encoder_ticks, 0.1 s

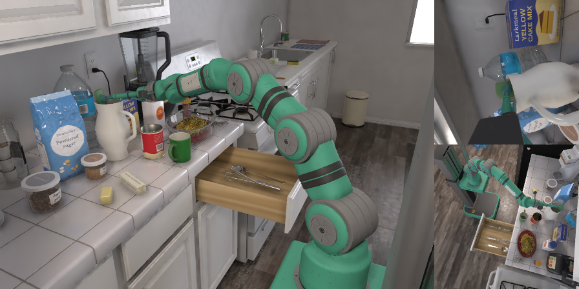R joints 26 37 16 58 90 42 -32, 958 -245 1166, 97 17 -19, -18 -3 -98, 0. Torso joints 527. Camera 1 684 1553, 42 -81 -42, -89 -45 -2
2345,2468,2235,2707,3075,2524,1683,0,527

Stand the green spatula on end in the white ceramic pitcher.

2345,2468,2236,2707,3077,2525,1680,40,527
